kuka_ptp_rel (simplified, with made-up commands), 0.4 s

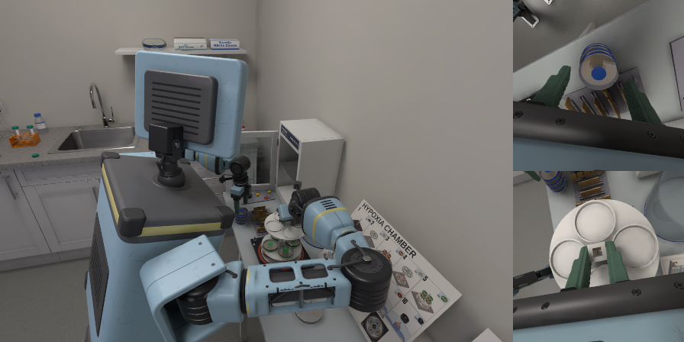R joints 116 35 -96 112 -87 51 5, 461 -12 200, 16 56 -82, 96 -29 -2, 22. L joints 99 59 -88 115 83 -85 1, 433 281 88, 1 -2 -100, 82 57 -1, 74. Torso joints 466. Base. Camera -72 -628 850, 47 74 -49, 85 -53 2

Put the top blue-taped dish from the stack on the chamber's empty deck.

R: PTP_REL {A1 -1.01, A2 -3.21, A3 0.09, A4 -3.05, A5 0.27, A6 0.02, A7 -1.21}
R: GRIP(13.5)
L: PTP_REL {A1 -0.01, A2 0.03, A3 -0.01, A4 -0.02, A5 0.00, A6 0.03, A7 -0.05}
